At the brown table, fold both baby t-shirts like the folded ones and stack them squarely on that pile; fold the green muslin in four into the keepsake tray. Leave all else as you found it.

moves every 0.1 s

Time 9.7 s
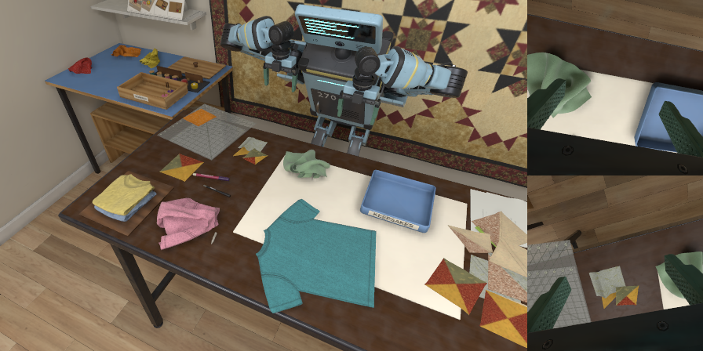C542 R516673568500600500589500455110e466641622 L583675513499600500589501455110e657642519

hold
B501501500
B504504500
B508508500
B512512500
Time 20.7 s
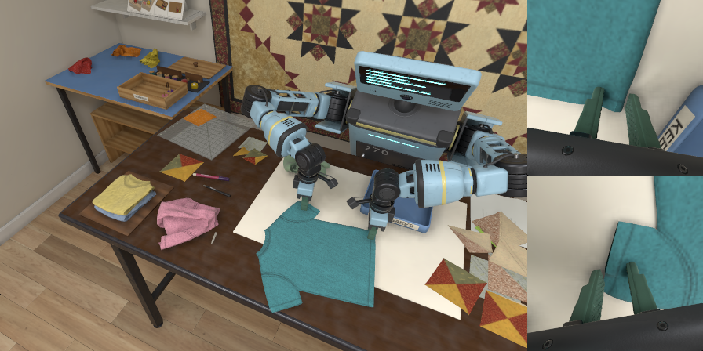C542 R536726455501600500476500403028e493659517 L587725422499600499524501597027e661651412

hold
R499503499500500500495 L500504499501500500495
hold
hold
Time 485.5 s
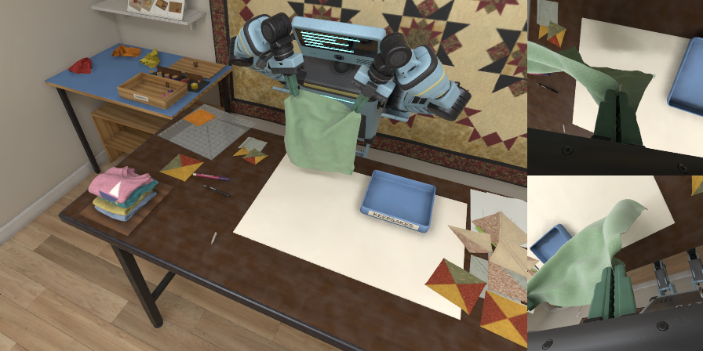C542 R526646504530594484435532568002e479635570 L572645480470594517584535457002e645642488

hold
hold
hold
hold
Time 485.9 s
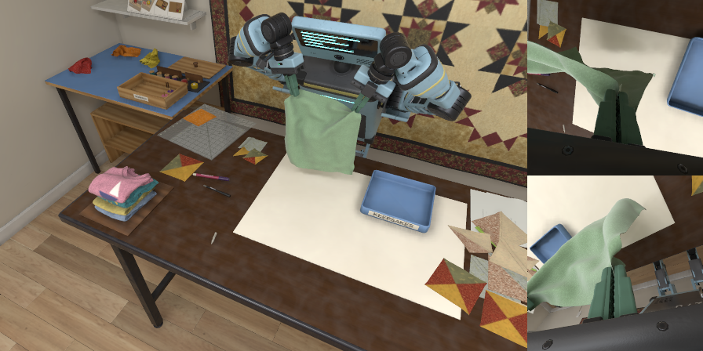C542 R526646504530594484435532568002e479635570 L572645480470594517584535457002e645642488

hold
hold
hold
hold
R502503504 L502503504
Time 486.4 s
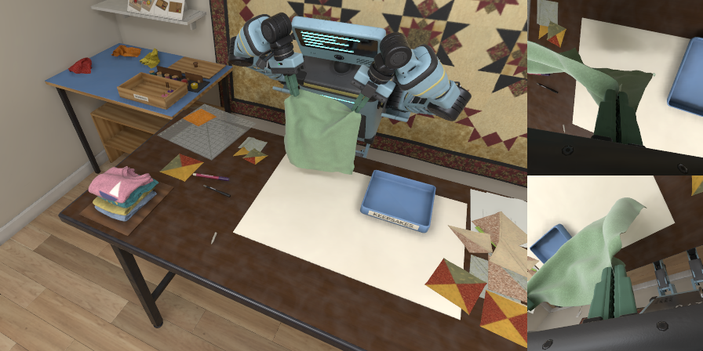C542 R526646504530594484435532568002e479635570 L572645480470594517584535457002e645642488

R504506508 L504506508
R505507510 L506507509
R505508509 L506508509
R505510509 L506510509500500499500
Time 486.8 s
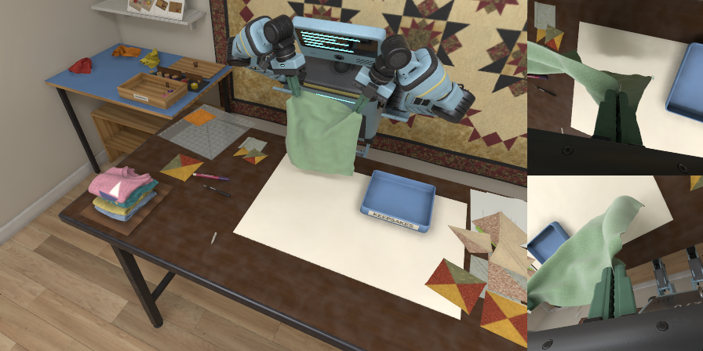C542 R528649508530594484435532568002e476636572 L574648484470594517584535457002e649644487

R505512509501500501500 L505511509e511503500
R504513508 L504512509499500499500
R504514507501500501500 L504514508
R503516506501500501500 L503516506
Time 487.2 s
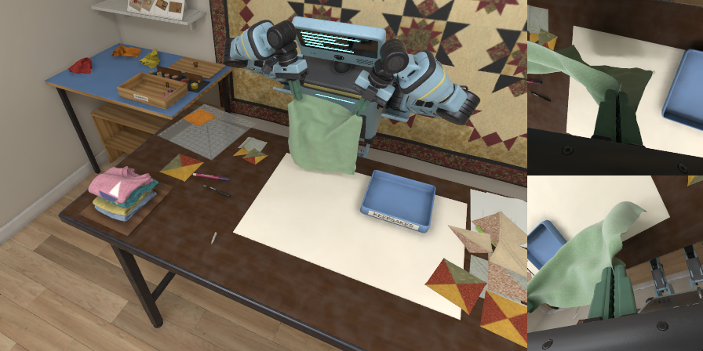C542 R530654512529595485434531569002e473638574 L575654488471594516584533457002e653646487

R503518505501500501500 L503518505499500499500
R502519504501500502500 L503519504499500498500
R501519503501500502500 L502519502499500497500
R499518498501500502500 L499518498
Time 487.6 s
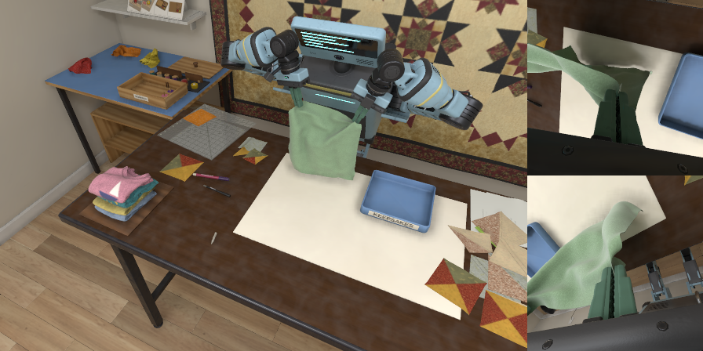C542 R531663514526595486434528569002e470641574 L576662490474595515585530457002e656650486

R496516493501500502500 L496516494499500498500
R493515487501500502500 L493515488
R491514483 L490514483499501499500e493503498
R490514481501500501500 L489514481499501499500
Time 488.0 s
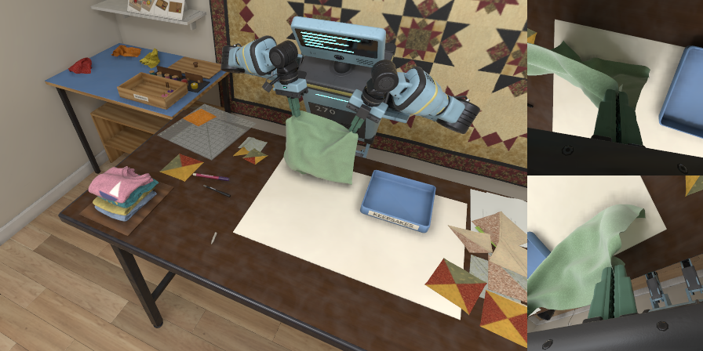C542 R529670509524596488433526569002e471644571 L574669485476596514585528456002e654653485

R489513481501500501500 L490513482499500499500
R490513482 L490514482499500499500
R491513482500500502500 L490514483499500499500
R490513482 L490513483
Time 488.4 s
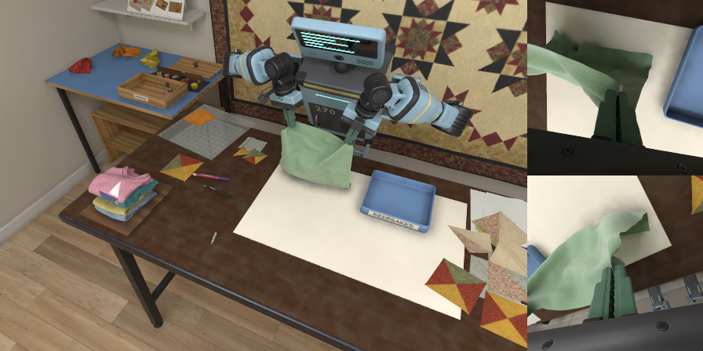C542 R524675500522597489432524570002e472648567 L570675477478597513586525455002e650655483

R490513482500500501500 L490512482499500499500
R490512482501500501500 L489513482
R490512482 L490513483
R490513482500500501500 L490513483500500499500
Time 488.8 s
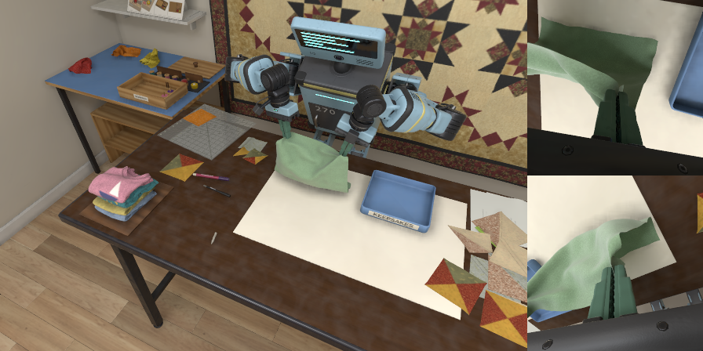C542 R520681492521597490432522570002e475651563 L565681469479597512586524455002e644658482

R490512482500500501500 L490513482
R490512482 L490513483499500499500
R491513483 L490512483
R491512483500500501500 L490512483e488502500
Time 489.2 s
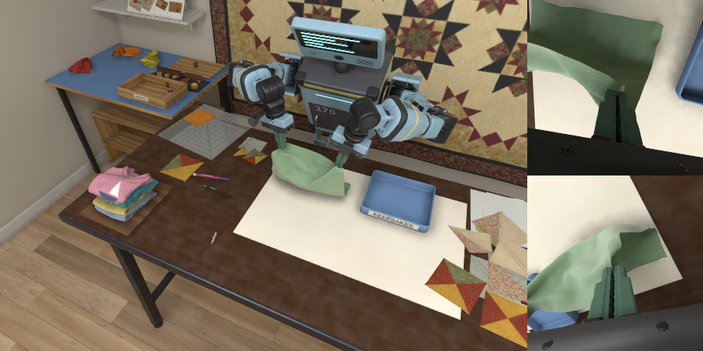C542 R516687484520598490432521570002e478654559 L561687461481597512586523455002e638660481

R491512483 L491513483e488501500
R492512483 L491512484
R492511484 L491512484499500499500
R491510484500500501500 L491511485
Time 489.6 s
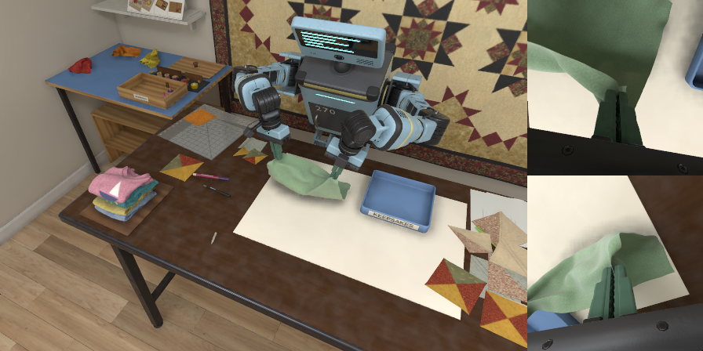C542 R512692477519598491431520570002e482657554 L557692453481598511587522455002e632661481

R491511485 L491511485
R492510485 L491511485
R492509485 L491510486
R493509486499501501500 L492509486499500501500
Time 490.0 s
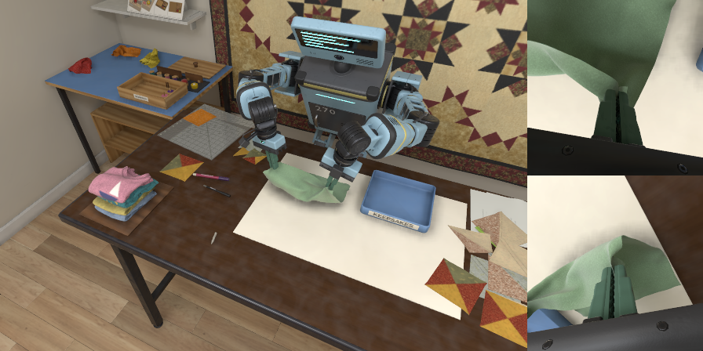C542 R509696470518598491431519570002e488659549 L554697447482598511587521455002e625663482

R493509486498501501500 L493508486498500501500
R493507487497500501500 L493508487497500501500
R493507488497500502500 L493507489497500502500
R493506488497500502500 L493507489497500502500
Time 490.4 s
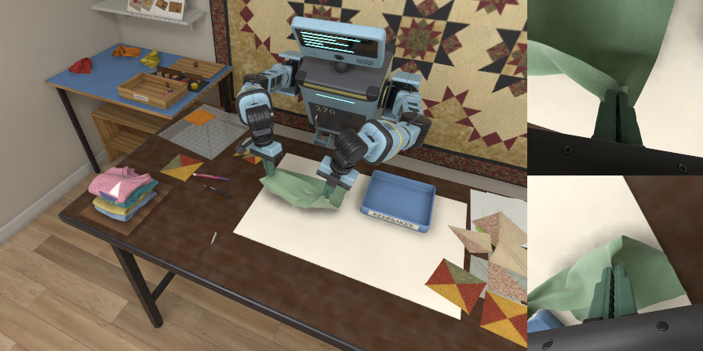C542 R505700464517598488431520569002e492661546 L551700441480598508586521454002e621665483

R495506489497500501500 L494506489497500502500
R495505490497500501500 L495505491
R495505492498500502500 L495505492498500501500
R497503495 L497503495
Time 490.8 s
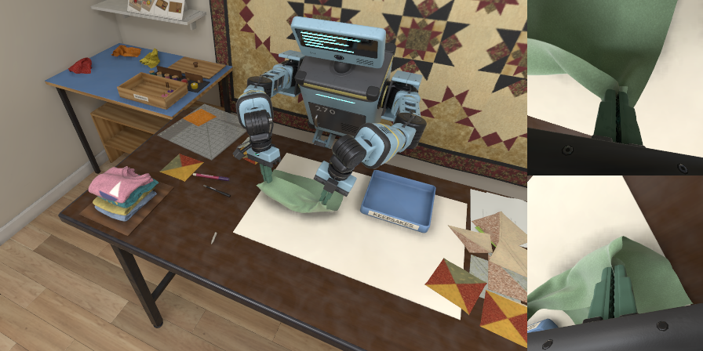C542 R503702460515598484430522568002e496663544 L548703437478597504586521453002e617666483

R499501498499500500500
R501499500499500500500
hold
hold
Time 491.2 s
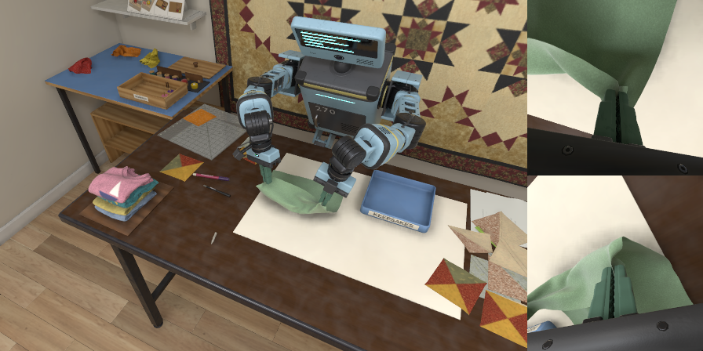C542 R503702459514597483430522568002e495663545 L548703436478597504586521453002e617666483

L500500500
L500500501
R501499504501500500500 L502499504
R503497508 L504497508500499499500
R504496510501499500500 L505496511501499499500
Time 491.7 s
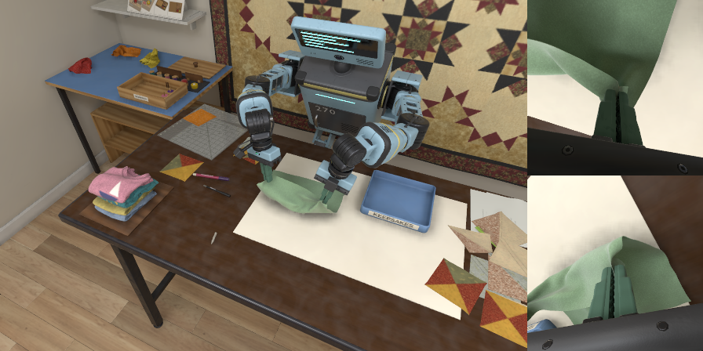C542 R504702462514598484430521568002e493662546 L549702439479598504586521454002e620666483

R505496511502499500500 L505496513501499499500
R505498512502499500500 L507497514501499498500
R506499514502499500500 L508498515501499498500
R506500515503499500500 L508499516502499498500
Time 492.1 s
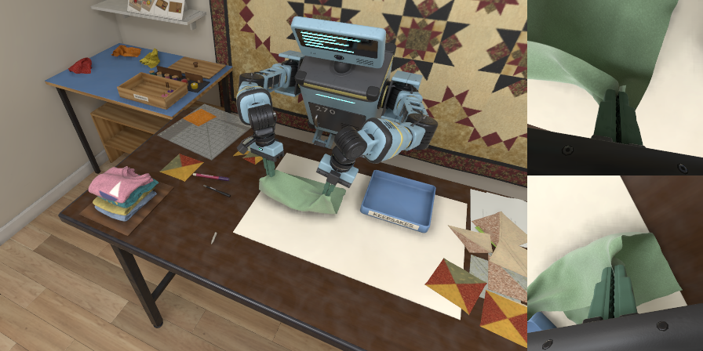C542 R506701467514598487429519568002e488661549 L552701445481598505588519456002e626665481

R506501516504499499500 L507500517502499497500
R507503517504499499500 L508502518502499497500
R506504517503498500500 L509503519502499497500
R507505517503498501500 L509504520502498498500
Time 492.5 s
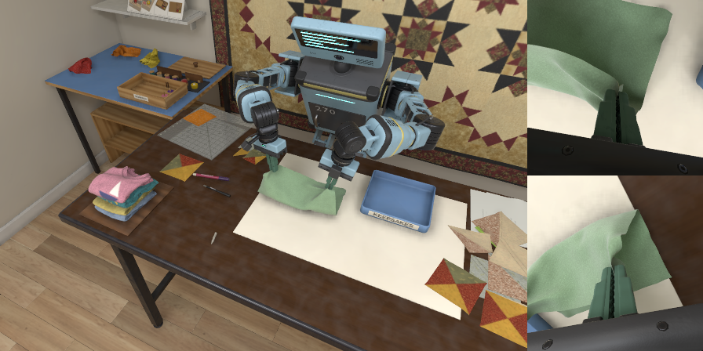C542 R509702475515599492428516567002e483661552 L555702453485599507589517458002e631665481

R507506517502498501500 L508505519501498498500
R507507516501498501500 L508507518500499498500
R506509516501499502500 L508508518499499497500e511500499
R506511515502499502500 L508510518499498497500e510500499
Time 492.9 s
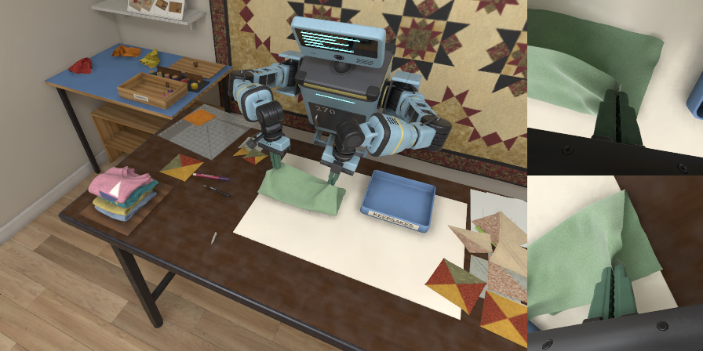C542 R512706482512599494426513566002e477662556 L559705462488599507591514461002e637666480

R506512514502498502500 L508510516499498498500e509501499
R505512512501498502500e494501505 L507512515499499498500e510502500
R505512511501499502500 L506513514500499498500
R504510509501499502500 L505510512499499498500
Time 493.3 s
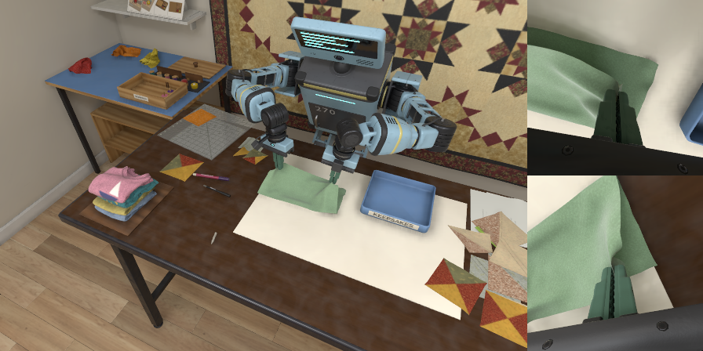C542 R514711488509600496424509564002e475662558 L561711468491599505592511462002e641667480

R504513508501499502500 L505513510499499498500
R503513507501499502500 L504513509499499498500
R503512506501499502500 L503512508499499498500
R502511505501499502500 L502511507499500498500
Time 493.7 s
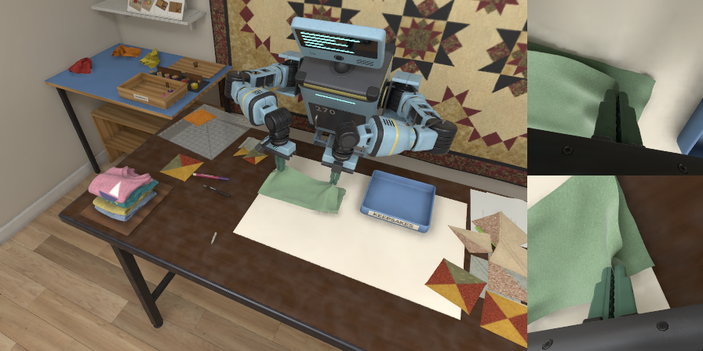C542 R516716491506600498423506563002e474664558 L563716472494600503593507464002e642669479

R502509504 L502509505500500498500
R501505502 L501505503
hold
hold
hold
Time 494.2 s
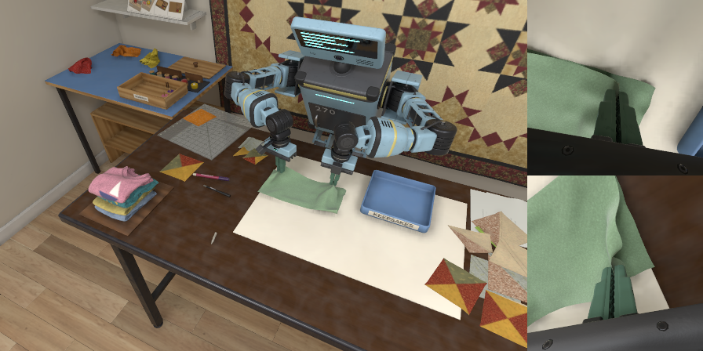C542 R516718491505600498423505563002e473665558 L563718473495600504593506464002e642670479

R499506499501500503500 L501506501499501497500
R499513498502500506500 L501512502498502495500
R499516499502500504500 L501514501498501496500
R500513500 L501513500
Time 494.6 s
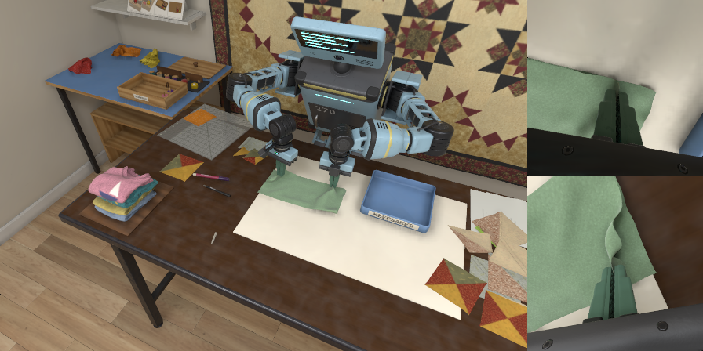C542 R516723491500600500422500563002e475666556 L564722474500600502593501462002e640671479

R500509500 L500509501
R499506500500500500511 L501509500500500500511
R498503501 L503509498
R497501502500500500510 L504502497500500500513
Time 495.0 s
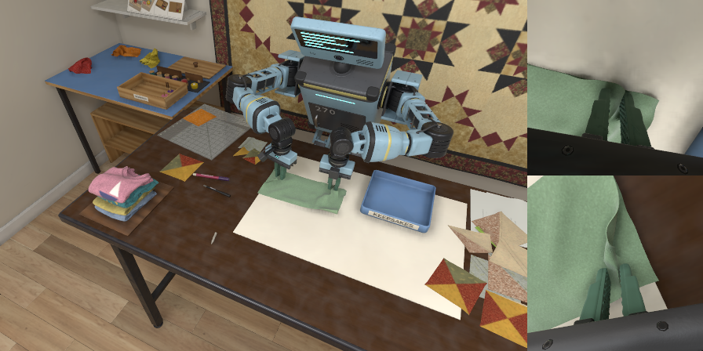C542 R515726491500600500422500563013e475667557 L564725474500600502593501462013e640672479

R496499504 L505499498
R495500504500500500508 L505500497500500500510
R495500503 L505500497
R497500503 L505500498
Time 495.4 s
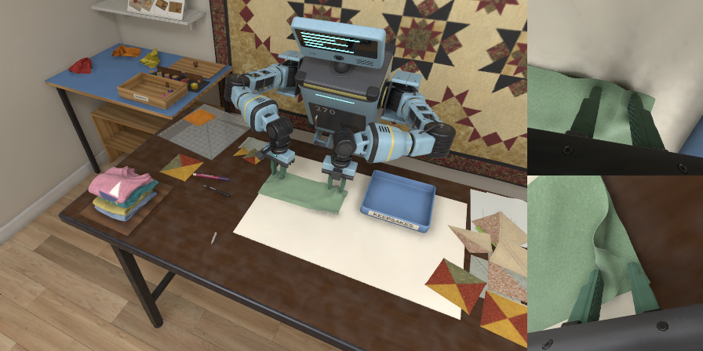C542 R513726493500600500422500563030e473667558 L566725473500600502593500462032e642672479

R498500502
hold
hold
hold
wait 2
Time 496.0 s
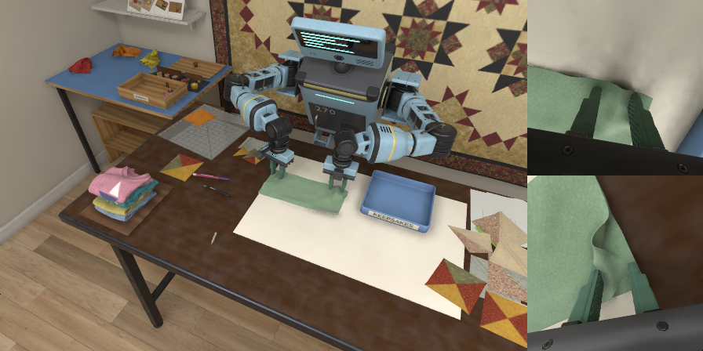C542 R513726493500600500422500563030e472667559 L567725473500600502592500462032e643672479

R500496500 L500496500
R500491500 L500492499
R500484500 L500484499
R501477500e501496500 L500477500e499486502
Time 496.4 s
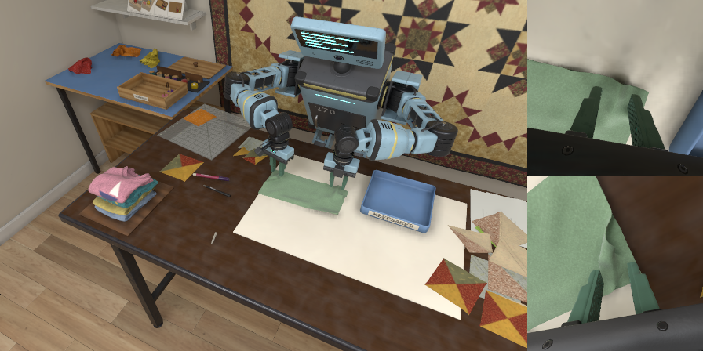C542 R513720493500600500422500563030e473666559 L567720472500600502592501462032e643671479

R501470500e504484501 L500471500
R500469500 L500468499
R500468500 L500470500
R500471500 L500473500
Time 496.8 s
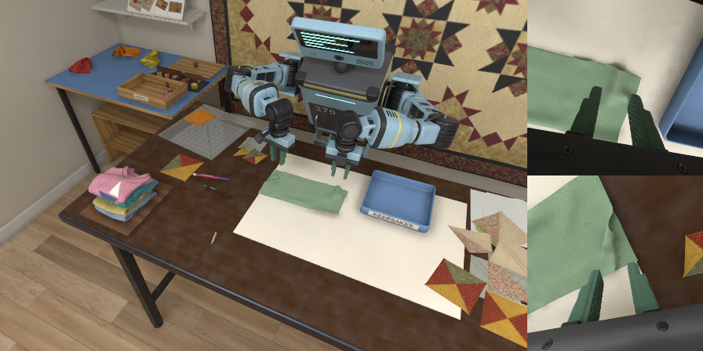C542 R513706493500600500422500563030e474659560 L567706472500600502593501462032e642664480

R500482500 L500484500
hold
L500500499
hold
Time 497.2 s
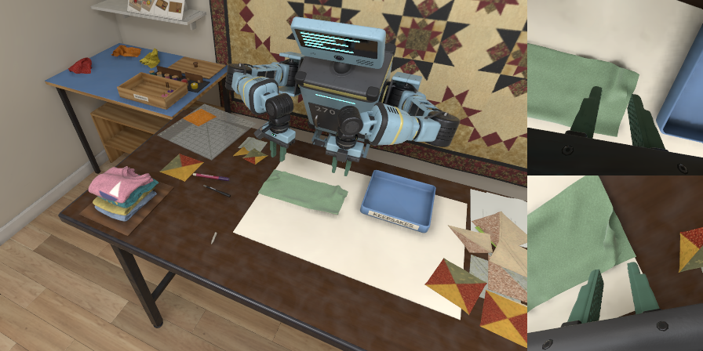C542 R513704493500600500422500563030e475657560 L567704472500600502593501462032e642662481

B501499500
B508495500
B521487499
B532479499
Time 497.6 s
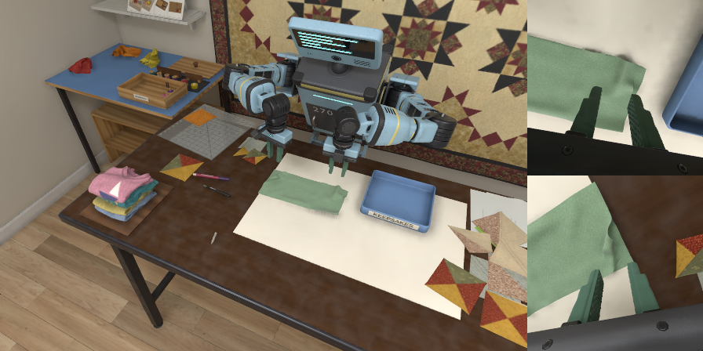C542 R508703490499600500422500563030e471657557 L562703469499600501592501462032e638662478

B536477499
B532480499
B521487499
hold
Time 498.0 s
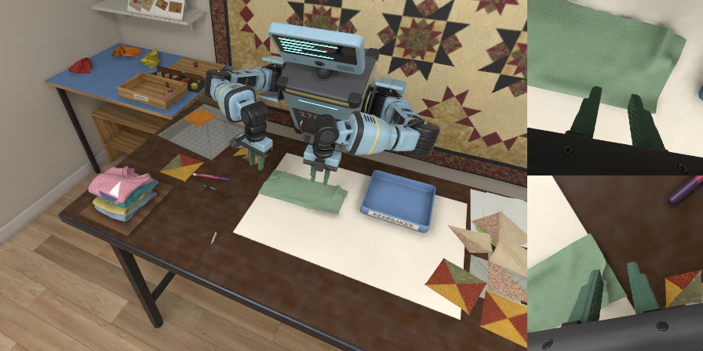C542 R493704482500600500423500563030e457657550 L547704461500600502592500462032e623662470

hold
hold
hold
hold
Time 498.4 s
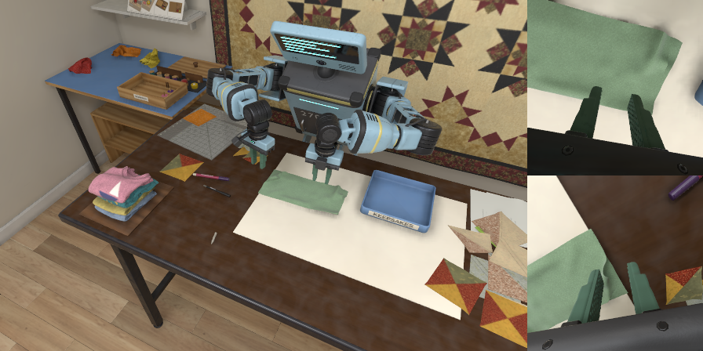C542 R495704483500600500423500563030e457657550 L549704462500600502592501462032e624662470

hold
hold
R500500499501499500500 L499500505499500501500
R499500496501498499500 L498500510497501501500
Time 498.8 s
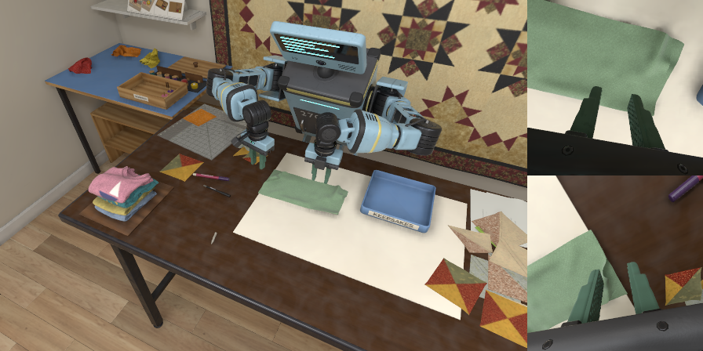C542 R495704483500600501422499562030e458657549 L548704463499600500592501461032e624662470

R499501495502498499500 L497500513496501502500
R500500495502498499503 L496499514496501502500
R500500494502497499500 L496500515497501502500
R500501494502497499500 L495500517496501502500
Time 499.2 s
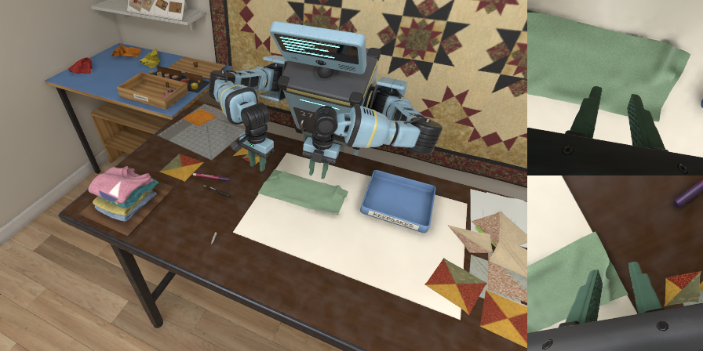C542 R494704480501600504420499559033e460658547 L546704470497600495592501460032e624661470

R500502494502497498500 L494500517496500503500
R500501493502497498500 L494500517496500503500
R501501493502497499500 L493501518496501502500
R502502494502497499500 L491501518497501502500
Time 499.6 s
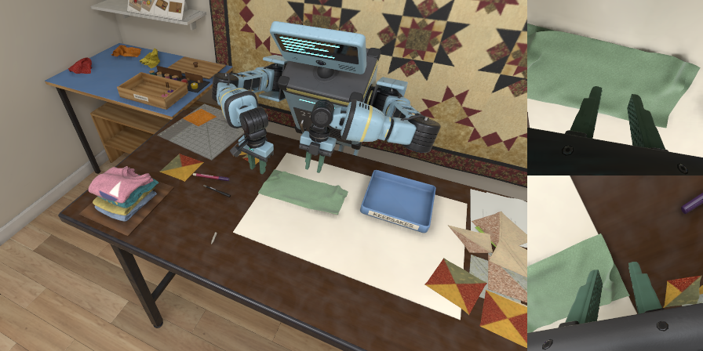C542 R495704477503600508417499556033e463659544 L543704477493599488591501459032e622660471

R502502494502497499500 L490501517497501502500
R501502494501497499500 L489502515497501501503
R503502495500497499500 L487502513
R504503496500497500503 L485502512499501500500e484495503
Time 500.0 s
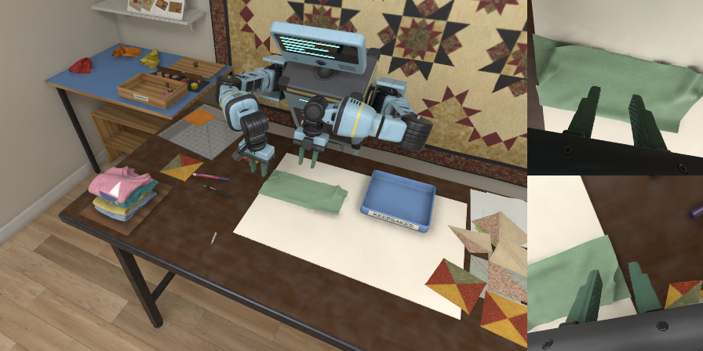C542 R496705475505599509414499552035e466660541 L538704484492598485591501458035e616659471

R505503496500497500500 L482502513
R506504496500497500500 L480502513
R507505496500497500500 L478504513
R507505495500498500500 L477505513501501500500
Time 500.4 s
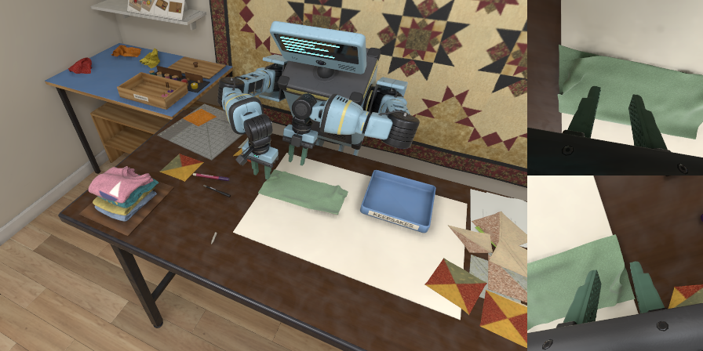C542 R499707473504599510412499548036e469661539 L528706489492598484590501457035e607658473

R508506495500498499500 L477506514
R508507496500497499500 L478507513
R507508496 L481508512
R506508496499498500500 L484508510
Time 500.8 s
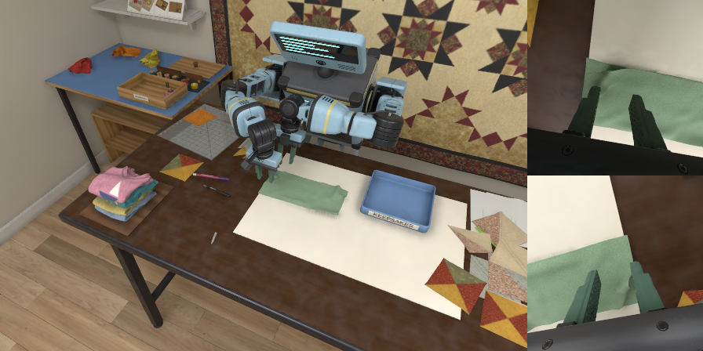C542 R502711471505599510411500545036e472663537 L519709494492599485590501457035e596659475

R505508497 L487508507499501500500
R503508498 L491509505
R501509499 L495509503
R500510500 L498509501
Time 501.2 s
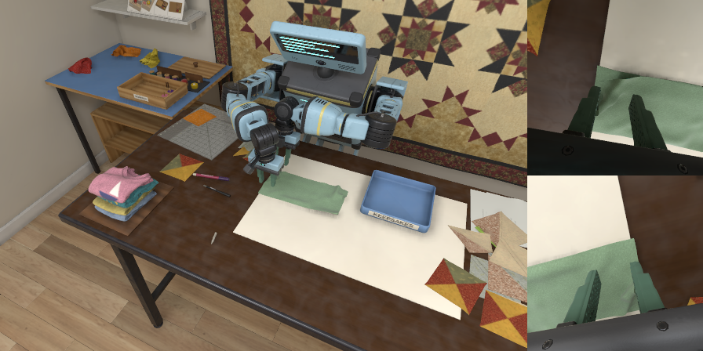C542 R503714470504599509410500544036e472665537 L516713496492598484590500456035e591661477

R500511500 L499510500
R500511501 L500512501
R500511501 L500512500
R500511500 L500511500e501502499
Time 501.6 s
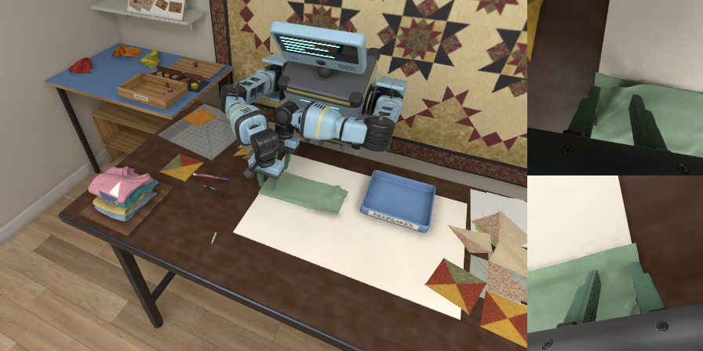C542 R503719471505599509410500544036e471667537 L515718496492598484590500456035e591663476

R500511500 L500510500
R500509501 L500508499
R500505500 L500506500
hold
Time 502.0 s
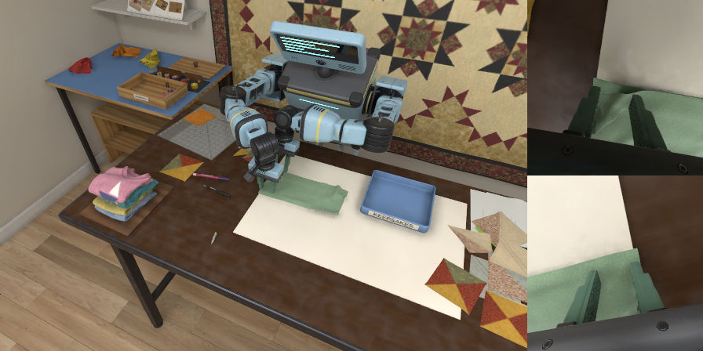C542 R503722471505599509410500544036e471669537 L515721496492598484590500456035e591664476

hold
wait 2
R500502500 L498502498
R500505499 L497505496
R499507499 L498506496
